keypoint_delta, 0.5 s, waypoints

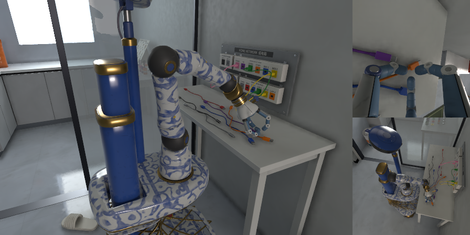R 350 412 813, 58 79 -21, 8 -31 -95, 18, tips 0 -17 133, 15 8 132, -15 8 132. Base. Camera 443, 0 39 92, 100 1 0

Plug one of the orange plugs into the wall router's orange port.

R513523494500501505501498497t500500500i500500500m500500500 B500500500
